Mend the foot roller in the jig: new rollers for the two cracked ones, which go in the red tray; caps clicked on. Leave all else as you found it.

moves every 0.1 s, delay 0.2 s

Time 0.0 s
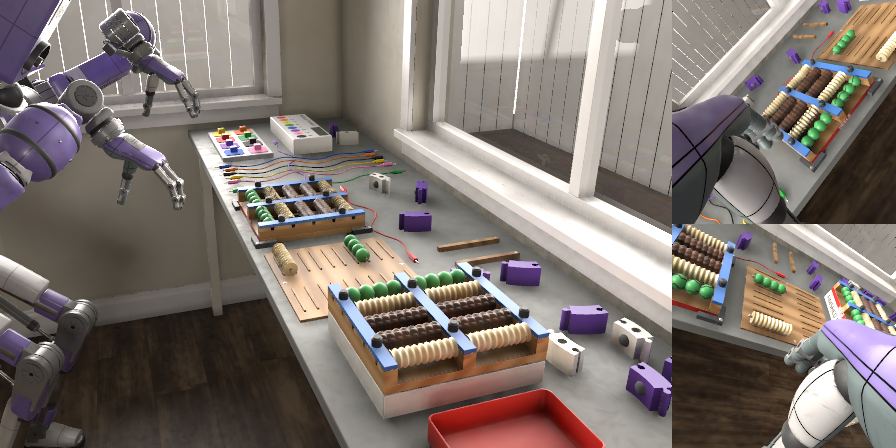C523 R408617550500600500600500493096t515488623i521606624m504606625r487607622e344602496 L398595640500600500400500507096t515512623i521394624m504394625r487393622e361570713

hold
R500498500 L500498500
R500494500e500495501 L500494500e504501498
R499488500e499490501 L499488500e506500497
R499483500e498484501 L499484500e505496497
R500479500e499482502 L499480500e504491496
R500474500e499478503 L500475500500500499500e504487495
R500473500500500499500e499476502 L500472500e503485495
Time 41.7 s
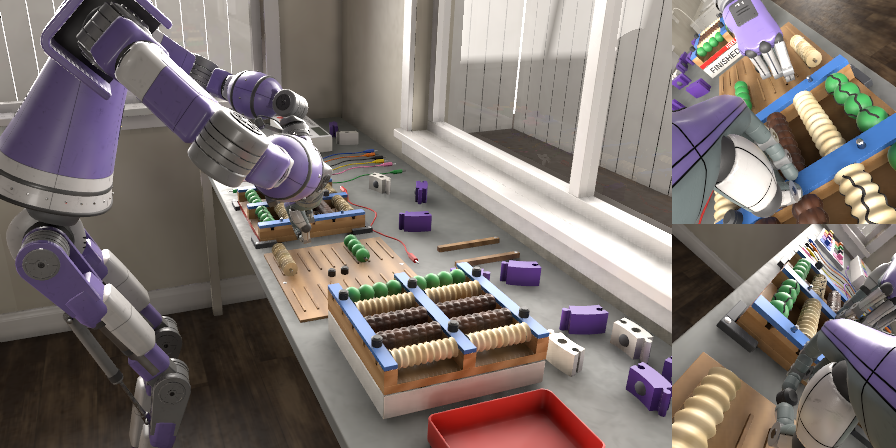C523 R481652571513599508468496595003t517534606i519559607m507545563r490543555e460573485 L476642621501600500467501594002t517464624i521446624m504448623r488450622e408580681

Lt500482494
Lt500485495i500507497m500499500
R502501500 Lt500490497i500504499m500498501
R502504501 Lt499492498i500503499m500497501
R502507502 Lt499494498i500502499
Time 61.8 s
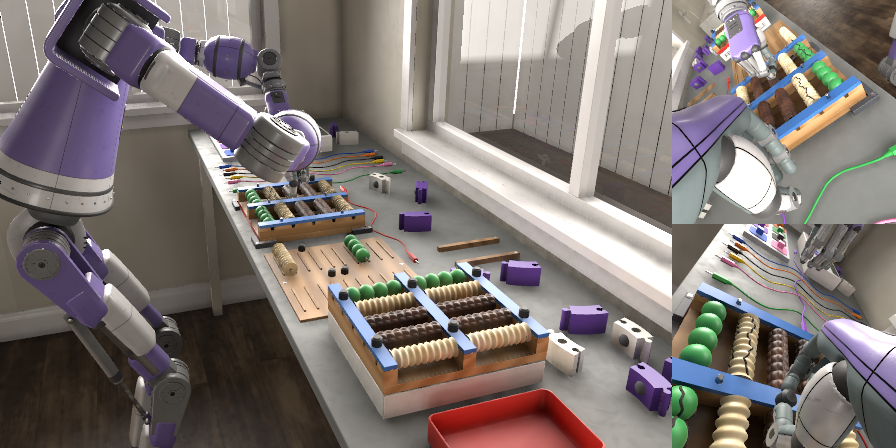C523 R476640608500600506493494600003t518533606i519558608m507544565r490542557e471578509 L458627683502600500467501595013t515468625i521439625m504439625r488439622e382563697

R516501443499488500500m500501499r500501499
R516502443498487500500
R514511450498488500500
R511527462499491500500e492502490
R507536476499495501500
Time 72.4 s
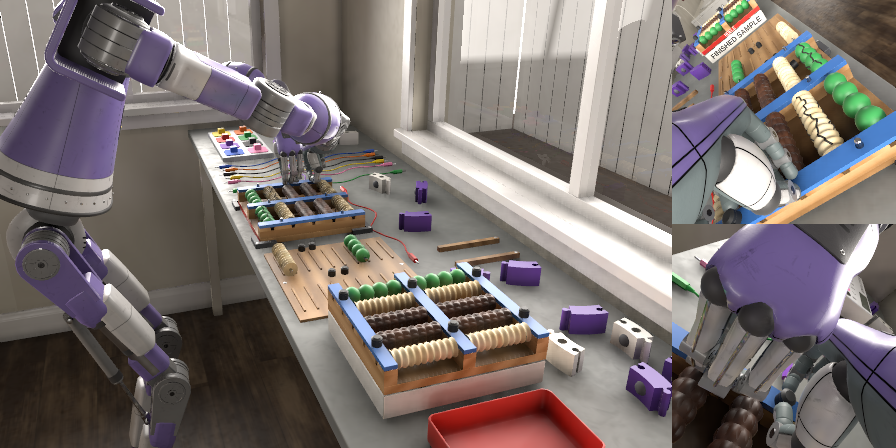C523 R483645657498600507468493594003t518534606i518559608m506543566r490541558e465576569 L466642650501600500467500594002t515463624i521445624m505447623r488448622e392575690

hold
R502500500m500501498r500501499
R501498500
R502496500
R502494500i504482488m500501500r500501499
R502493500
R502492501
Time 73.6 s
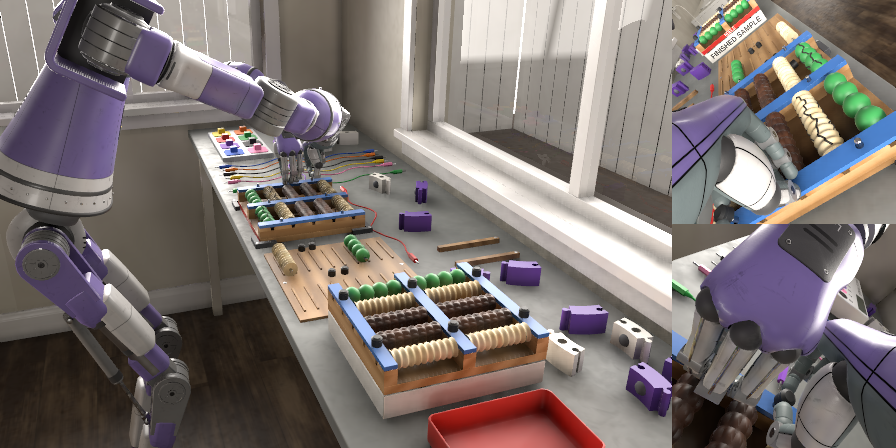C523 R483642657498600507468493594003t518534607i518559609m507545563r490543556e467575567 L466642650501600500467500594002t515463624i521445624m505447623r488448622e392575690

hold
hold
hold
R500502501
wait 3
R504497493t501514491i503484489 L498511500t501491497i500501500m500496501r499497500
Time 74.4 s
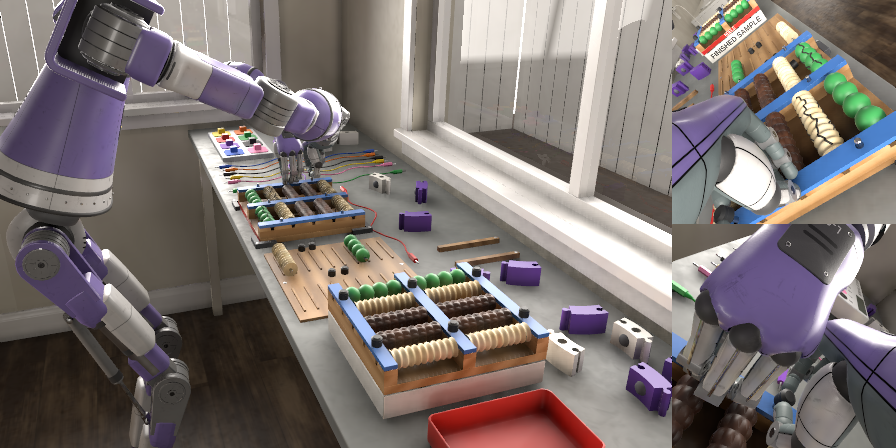C523 R482642657498600507468493594003t518534607i518559609m507545563r490543556e466575567 L466642650501600500467500594002t515463624i521445624m505447623r488448622e392575690

R507494482t501512493i503486491 L498507501t500506500i500489502m499486503r499485502
R513495466t501511494i502487492 L497496502t500522501i500477502m499474503r500474501
R516498453t501511494i501488493e518500452 L496484503500499501500t500528500i500473501m500477502r501473500
R517500446t501510495i502489494e515499448 L497474502t500524500i500471500m500478500
R516501444t501509495e511500448 L496470504500497500500t500511499i500486499r500490499
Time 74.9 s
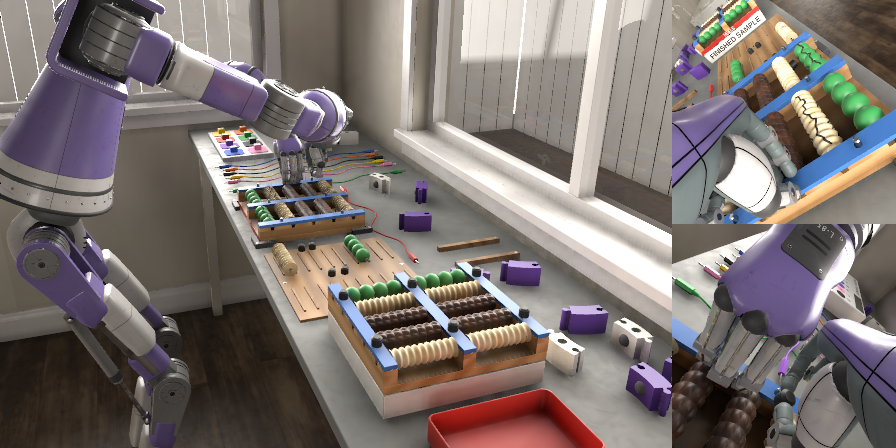C523 R486641647498600506468493594004t517533606i518559608m507545563r490543556e473576553 L465641651500600500467500594027t515474625i521434625m504430626r487429623e391574691

R511503443i502490494e506501446 L490474511500492500500i500496500m500494500r500496499
R507503442500500499500e503500444 L485479517500485500500i500502500
R502502443500500498500e498497444 L481483521500482500500
R498502443500500498500t501508496e494497446 L479485521499482500500
R498503441500500498500e491495445 L479485523499481500500
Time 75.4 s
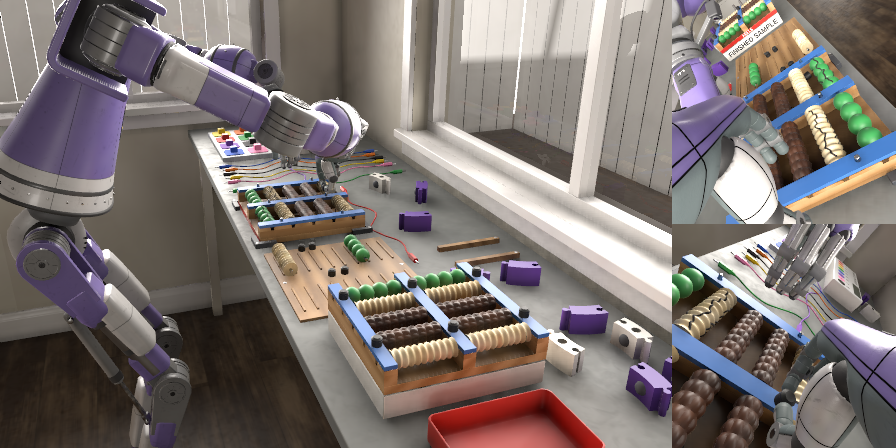C523 R493641619500600507468493594004t517533606i518559608m507545563r490543556e476575525 L460628656500600500453500588061t515491624i521415625m504415625r488415622e380565697

R497503442500500498500 L479486523500481501500
R497503443500500498500 L479485523500481501500
R498502443500500498500 L480485522500481500500
R498503443500500498500 L480486522500482500500
R497503442500500498500e479486458 L480485523500482500500
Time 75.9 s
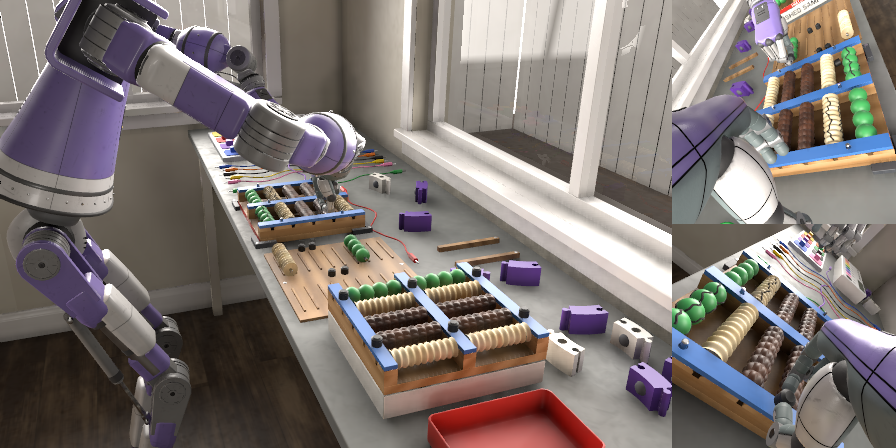C523 R492641589505600508468494595004t518533606i518559608m507545563r490543556e470572498 L449619667500600500426500568061t515491624i521415625m504415625r488415622e363549699

R497503442500500497500 L479485523500481500500
R497503444500500497500 L479485522500481500500
R498503442500500497500 L479485523500481501500
R498505443500500498500 L480486522500482501500
R498516450500500498500 L483488519500484500500e483476490
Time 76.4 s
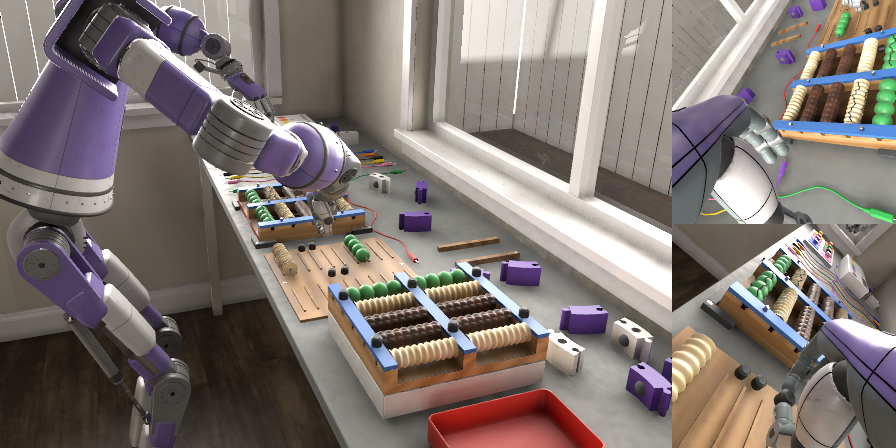C523 R491643560510599508468495595004t518533606i518559608m507545563r490543556e458565478 L439612679500600500408500540061t515491624i521415625m504415625r488415622e349531696

R498527462 L487491514500488500500e486484492
R499530477499500499500 L493495509
R500525491 L497498504500498500500
R500514499
hold
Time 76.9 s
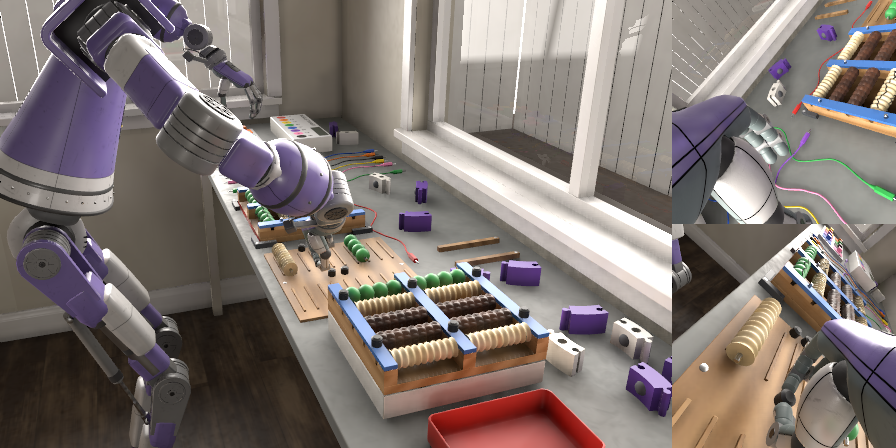C523 R491652540513599508468496595004t518533606i518559608m507545563r490543556e452565473 L432607686500600500402500520061t515491624i521415625m504415625r488415622e344523693

hold
hold
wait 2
R499499500 L500501500
hold
hold
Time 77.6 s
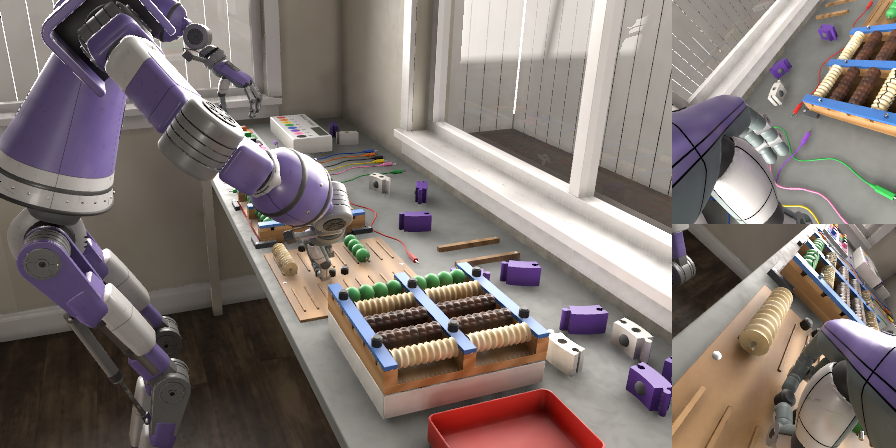C523 R491655540513599508468497595004t518533606i518559608m507545563r490543556e452565473 L432607686500600500402500520061t515491624i521415625m504415625r488415622e344523693

hold
R501502501498500506500
R501503501497500510500
R501505502497500509500
R500505501498500505500
R500504500
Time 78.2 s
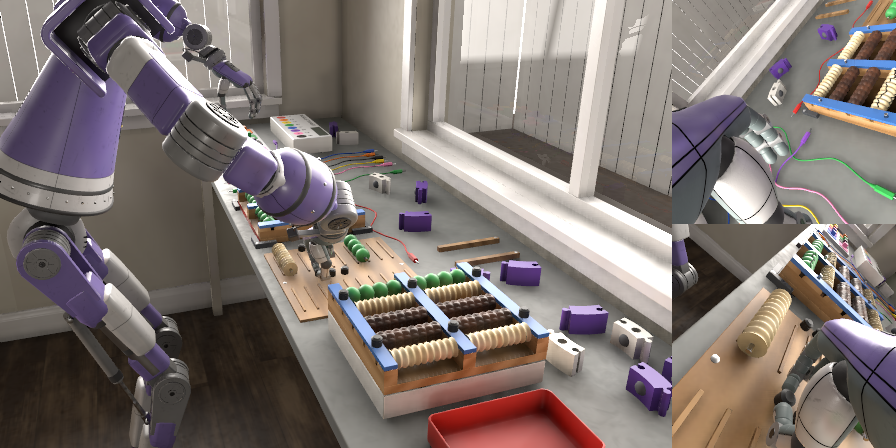C523 R491655540504600505468496595004t518533606i518559608m507545563r490543556e454567476 L432607686500600500402500520061t515491624i521415625m504415625r488415622e344523693

R500502500500500501500
hold
hold
Rt500506497i501493497
R500501500500501500500t500502499i501497499
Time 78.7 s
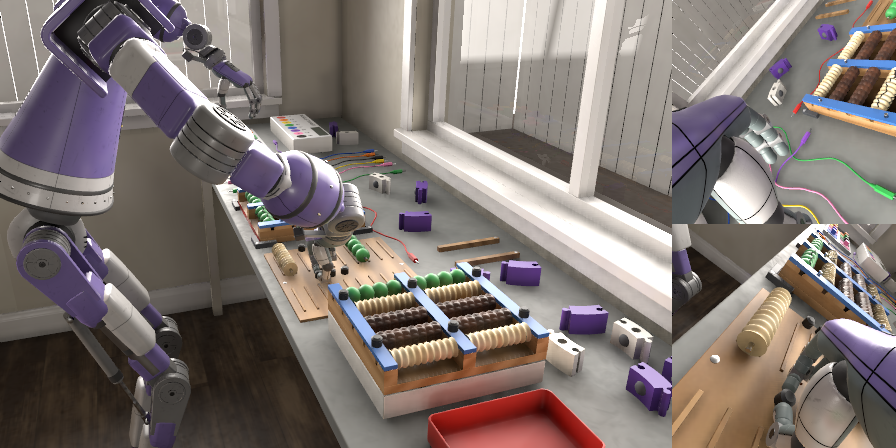C523 R491656540501600504468496595004t518533606i518559608m507545563r490543556e455568477 L432607686500600500402500520061t515491624i521415625m504415625r488415622e344523693

Rt500499500i500501500
Rt500498500i500501500
R499500499t500497500i500502500
Rt500497500i500502499
R500499500t500494501i499507500m500499502r500499502
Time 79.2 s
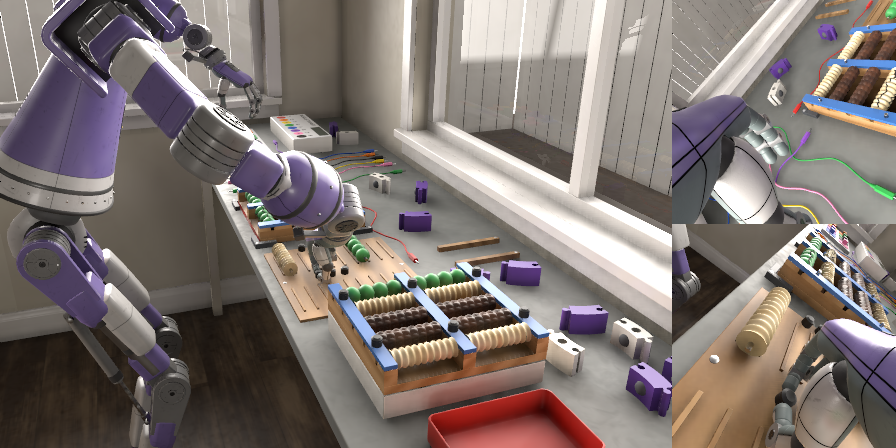C523 R491656540501600504469496595006t518532606i518560608m507545563r490543556e455568477 L432607686500600500402500520061t515491624i521415625m504415625r488415622e344523693

R500497501t499494500i498508500m500499505r500499505
R500489501i499507500m500498507r500499505
R500479500m500499507r500499506e500486492
R501467499i500501500m500500506r500499505e499480489
R501461499r500499504
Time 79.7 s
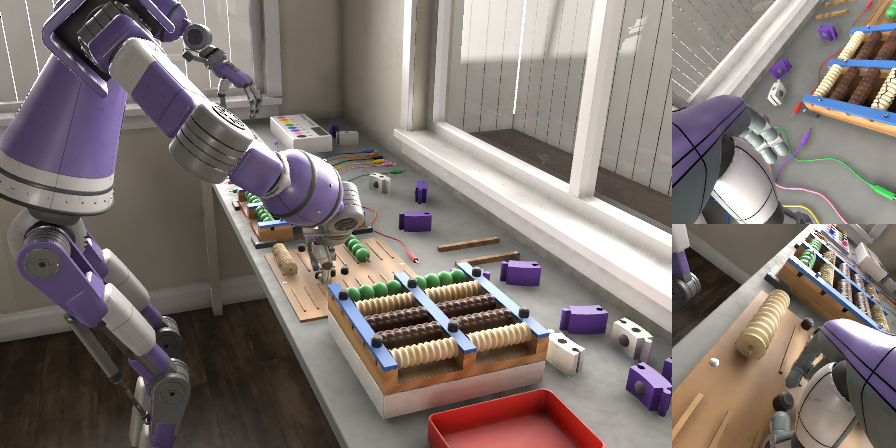C523 R491653540501600504469496595017t517524606i517569608m507543569r490542561e455566476 L432607686500600500402500520061t515491624i521415625m504415625r488415622e344523693

R500466500
R500478500m500500501
R500489500r500500501
R500496500
hold
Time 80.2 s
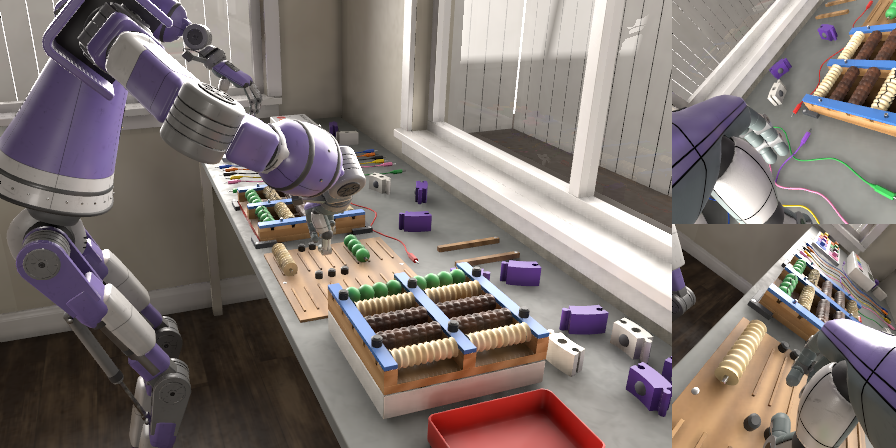C523 R491638540501600504469496595017t517524606i517570608m507544574r490540565e453558471 L432607686500600500402500520061t515491624i521415625m504415625r488415622e344523693

hold
hold
Rt501498504i499503505
Rt501489513i498514514
Rt501476517i498527516
Rt498470512i499530509
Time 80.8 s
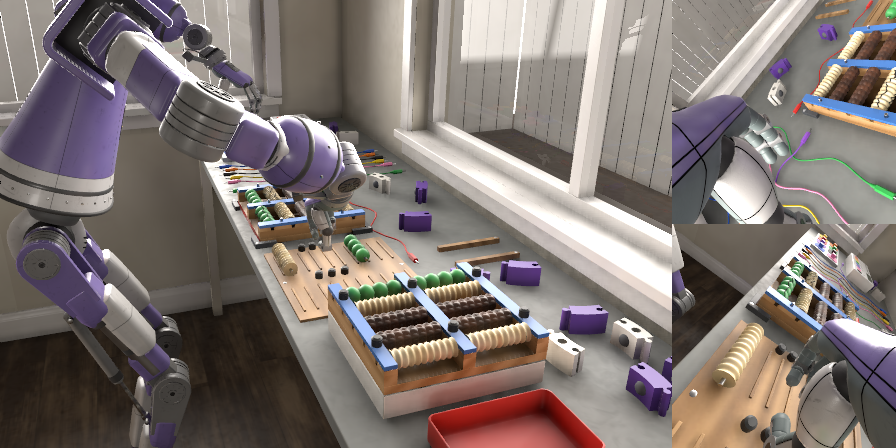C523 R491638540501600504469496595020t517523609i516572611m507543574r490541566e453558471 L432607686500600500402500520061t515491624i521415625m504415625r488415622e344523693

Rt500475504
Rt498486500i501508499
hold
hold
R499497507t499507501i500498501
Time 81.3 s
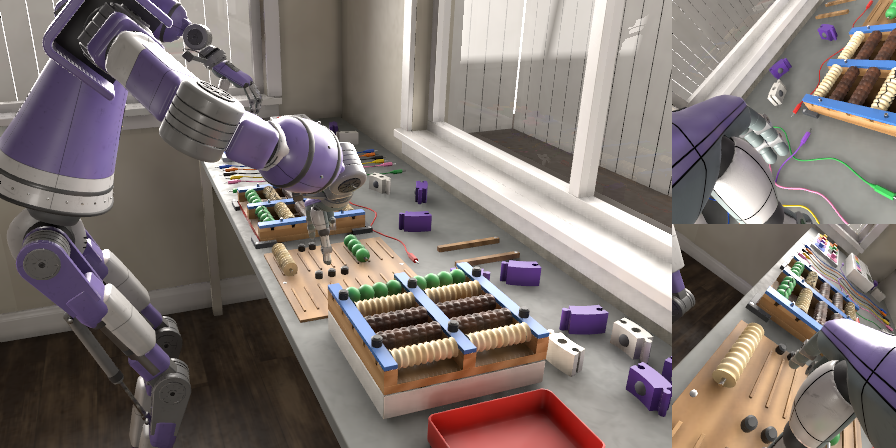C523 R491638540501600504469496595071t516488623i515605624m507543574r490541566e453558471 L432607686500600500402500520061t515491624i521415625m504415625r488415622e344523693

R497494514t499513501i500493501
R495493522t500516501i500489501
R494495527499500500500t500513500i500488500
R494497532t500513500i500487500
R493499536499499500500t500514500i500487500
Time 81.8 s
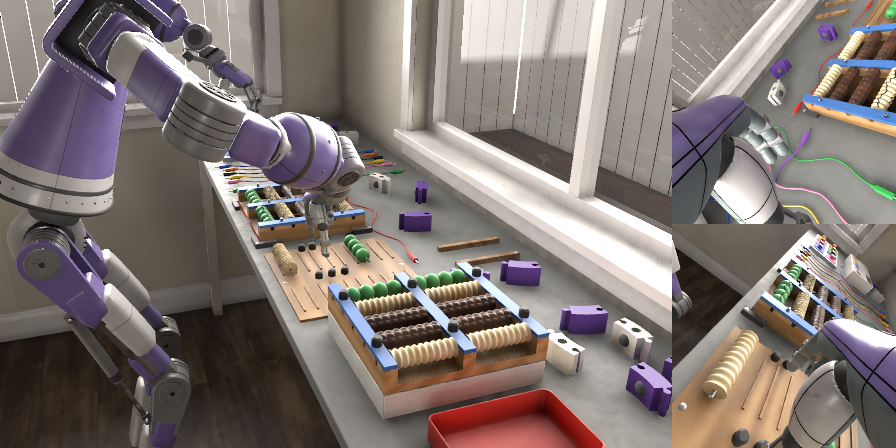C523 R489636546501600504469496595052t515502624i515596625m507543574r490541566e455559473 L432607686500600500402500520061t515491624i521415625m504415625r488415622e344523693

R492500538t500516500i500486500e516508518
R492500539499500501500t500512500i500487500
R492499538i500488500
R491500538499500500500t500501500i500496500r500500499
R492500538t500498500r500499500
